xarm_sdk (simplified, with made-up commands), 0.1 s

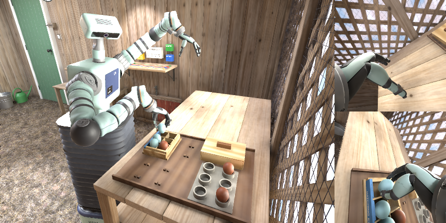R 426 -166 93, 1 -3 -100, 88 48 -1, 33, tips 13 16 104, 18 61 105, 3 62 105. L 544 110 387, 0 1 -100, -100 0 0, 81, tips 13 10 103, 18 -89 104, 3 -90 105. Base. Camera 580 -972 550, -14 90 -42, 99 14 -2
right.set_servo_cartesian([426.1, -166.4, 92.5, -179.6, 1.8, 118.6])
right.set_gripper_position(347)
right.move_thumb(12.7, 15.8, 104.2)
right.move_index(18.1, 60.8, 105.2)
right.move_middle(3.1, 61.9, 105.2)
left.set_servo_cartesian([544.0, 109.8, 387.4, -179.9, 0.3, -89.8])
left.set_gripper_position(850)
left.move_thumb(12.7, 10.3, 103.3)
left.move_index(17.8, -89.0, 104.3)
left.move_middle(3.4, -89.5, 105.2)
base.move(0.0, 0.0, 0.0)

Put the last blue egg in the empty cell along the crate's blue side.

right.set_servo_cartesian([425.8, -168.5, 92.6, -179.6, 1.9, 118.6])
right.set_gripper_position(193)
right.move_thumb(13.5, 23.4, 103.3)
right.move_index(17.8, 56.8, 104.4)
right.move_middle(3.3, 59.4, 104.6)
left.set_servo_cartesian([543.9, 109.9, 387.5, -179.9, 0.3, -89.8])
base.move(-0.1, 0.0, 0.0)
